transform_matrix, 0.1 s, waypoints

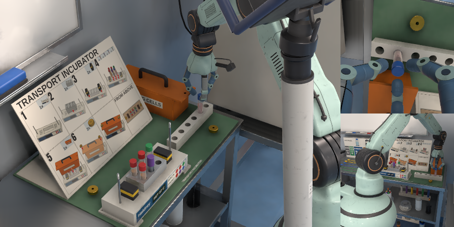R 495 -209 895, 0 -1 -100, 17 99 -1, 30, tips 0 -23 146, 20 12 146, -20 12 147. Base. Camera -389 910 1884, 54 -59 -60, -74 -67 0
matrix: -0.985 0.170 -0.002 0.495 0.170 0.985 -0.005 -0.209 0.001 -0.005 -1.000 0.895; gripper: 0.030; thumb: 0.000 -0.023 0.146; index: 0.020 0.012 0.146; middle: -0.020 0.012 0.147
base: 0.000 0.000 0.000

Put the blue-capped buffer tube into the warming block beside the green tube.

matrix: -0.987 0.161 0.007 0.495 0.161 0.987 -0.001 -0.208 -0.007 0.000 -1.000 0.887; middle: -0.020 0.011 0.147
